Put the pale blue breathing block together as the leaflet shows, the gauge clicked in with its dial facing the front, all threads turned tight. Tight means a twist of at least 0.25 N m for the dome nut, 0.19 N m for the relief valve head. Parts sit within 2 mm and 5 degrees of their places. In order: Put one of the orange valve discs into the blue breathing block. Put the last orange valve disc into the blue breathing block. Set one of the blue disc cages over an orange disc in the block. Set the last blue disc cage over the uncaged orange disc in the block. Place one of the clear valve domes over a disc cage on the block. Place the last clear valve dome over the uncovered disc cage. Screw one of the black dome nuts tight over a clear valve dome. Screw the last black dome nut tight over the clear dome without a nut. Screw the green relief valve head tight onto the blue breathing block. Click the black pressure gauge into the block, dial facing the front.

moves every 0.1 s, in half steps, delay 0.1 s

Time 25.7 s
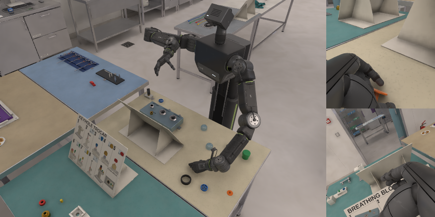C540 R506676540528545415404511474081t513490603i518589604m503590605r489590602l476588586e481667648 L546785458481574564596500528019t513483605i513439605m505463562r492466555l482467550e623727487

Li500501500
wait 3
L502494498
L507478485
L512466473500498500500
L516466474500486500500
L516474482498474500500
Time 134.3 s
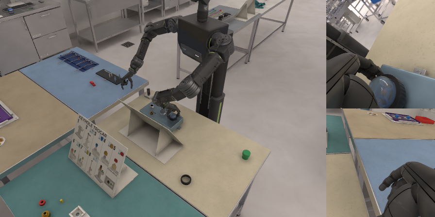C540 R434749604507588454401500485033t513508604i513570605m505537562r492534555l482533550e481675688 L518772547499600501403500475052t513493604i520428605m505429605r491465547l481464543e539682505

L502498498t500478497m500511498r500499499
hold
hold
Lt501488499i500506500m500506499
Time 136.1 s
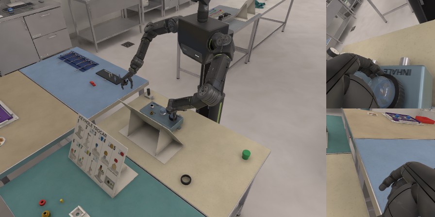C540 R434749603507588454401500485033t513508604i513570605m505537562r492534555l482533550e481675688 L518772546500600498517498401065t513500604i520422605m506422605r491466554l482467549e564681487

L505496508504394504500r500500501e647584527
L502496502500388504500
L501498494498382504500
L501498492498376502500
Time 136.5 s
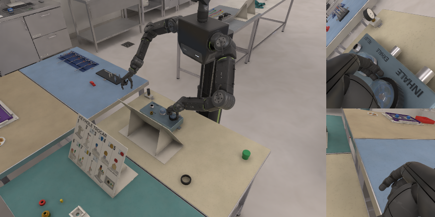C540 R434749603507588454401500485033t513508604i513570605m505537562r492534555l482533550e481675688 L519772548501600501573500432065t513500604i520422605m506422605r491466555l482467550e586693490

L501500492498374502500
L501500494498374502500
L502500496496374502500e549568646
L504498498496394502500
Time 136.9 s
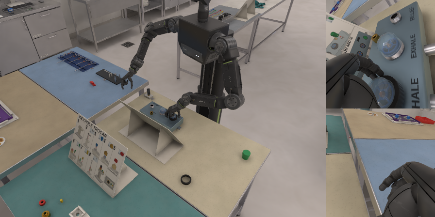C540 R434749603507588454401500485033t513508604i513570605m505537562r492534555l482533550e481675688 L518772547501600501600499500065t513500604i520422605m506422605r491466555l482467550e605709511

L504498498496434502500
hold
hold
hold
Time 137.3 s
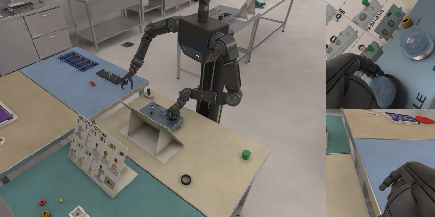C540 R434749604507588454401500485033t513508604i513570605m505537562r492534555l482533550e481675688 L518771547500600501589500546065t513500604i520422605m506422605r491466555l482467550e608715527

hold
Lt500494500i500505500m500505500
hold
Lt500494500i500505500m500505500
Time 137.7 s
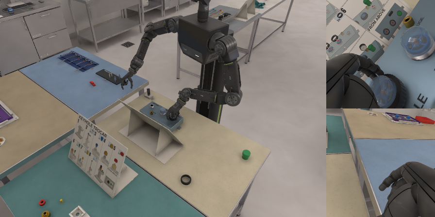C540 R434749603507588454401500485033t513508604i513570605m505537562r492534555l482533550e481675688 L518771547500600500588500547062t513498604i520423605m506423605r491466555l482467550e608715527

L502500500500502500500t500495500i500501500m500505500
Lt500499500i500501500m500501500
L504498500500504502500t500491500i500505500m500504499r500500499
L504498502500510502500t501483499i499509500m500507499r500500497l501500498
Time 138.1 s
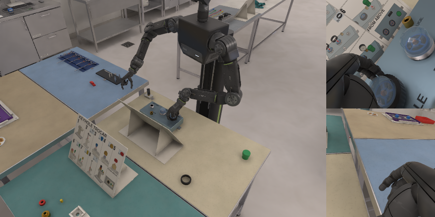C540 R434749603507588454401500485033t513508604i513570605m505537562r492534555l482533550e481675688 L518772547500600500589500546055t513494604i520426605m506427605r491466555l482467550e608715527

L504500502500526500500t501478498i499511500m500510499
L502500500500562500500
L502500500500600500500t501479497i499512499m500512498r500500498l501500498
L502500500500624500500r500500498e449430354
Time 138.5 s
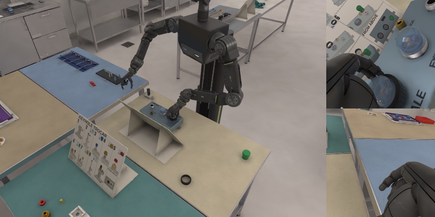C540 R434749603507588454401500485033t513508604i513570605m505537562r492534555l482533550e481675688 L518772547500600500595500530052t512492605i520427605m505427605r492466553l482467548e608713521

L502500500502632500500t503479497r500500498l500500498
L504498500502632500500
L504498502502630500500m500510499r500500498l500500498
L504498500502622500500
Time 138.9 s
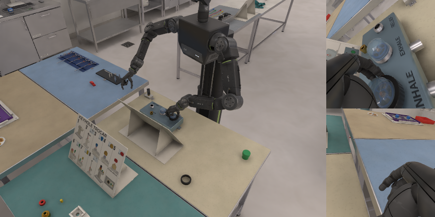C540 R434749603507589454401500485033t513508604i513570605m505537562r492534555l482533550e481675688 L518772547499600499588500453052t511493604i519429605m505428605r492466551l482467546e595700497

L501498494500612498500
L501500492498612498500t506476497i500508500r500499498l500499499
L499500494498620498500
L502498500502630498500t501479497i499511499
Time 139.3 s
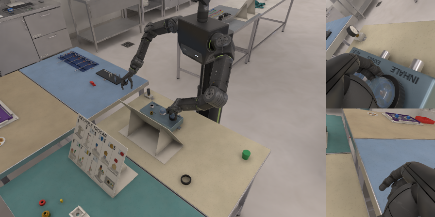C540 R434749603507588454401500485033t513508604i513570605m505537562r492534555l482533550e481675688 L518772547499600499534499406052t513492604i520428605m504428605r492466549l482467544e568682486

L502498502504634498500e412510550
L502498502502634498500
L502498502498634498500
L502498502498634498500e404494573
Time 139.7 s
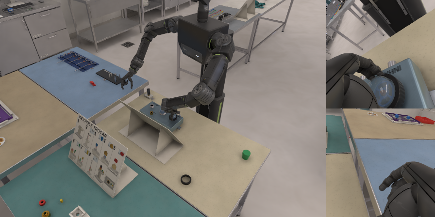C540 R434749603507588454401500485033t513508604i513570605m505537562r492534555l482533550e481675688 L518772546498600501455500411052t513492604i520428605m504427605r492465548l482466544e554683493

L502498502498636498500
L502498502498610498500
L502498500498566498500
Lt499478497m502510498r500499499l500499499
